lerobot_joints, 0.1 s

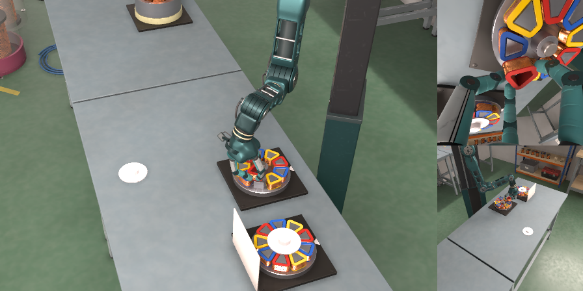R joints -81 5 106 -15 -94 -128, 116 329 93, -31 -9 -95, -83 -45 31, 36, tips 0 -14 153, 43 25 154, -12 7 154. Torso joints 837. Base. Camera -81 1564 1296, 18 -73 -66, -97 -24 0
{"j1.pos": -81.5, "j2.pos": 4.7, "j3.pos": 105.9, "j4.pos": -15.4, "j5.pos": -94.3, "j6.pos": -128.5, "grip.pos": 24, "thumb_x.pos": 0.0, "thumb_y.pos": -14.4, "thumb_z.pos": 152.9, "index_x.pos": 43.1, "index_y.pos": 24.9, "index_z.pos": 153.7, "middle_x.pos": -12.5, "middle_y.pos": 7.2, "middle_z.pos": 153.5, "t1.pos": 836.9, "forward.pos": 0.0, "left.pos": 0.0, "turn_left.pos": 0.0}

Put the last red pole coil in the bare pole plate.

{"j1.pos": -83.3, "j2.pos": 4.5, "j3.pos": 105.0, "j4.pos": -13.4, "j5.pos": -91.9, "j6.pos": -132.2, "grip.pos": 14, "thumb_x.pos": 0.0, "thumb_y.pos": -11.8, "thumb_z.pos": 151.8, "index_x.pos": 26.8, "index_y.pos": 15.3, "index_z.pos": 151.3, "middle_x.pos": -7.8, "middle_y.pos": 4.4, "middle_z.pos": 151.4, "t1.pos": 836.9, "forward.pos": 0.0, "left.pos": 0.0, "turn_left.pos": 0.0}
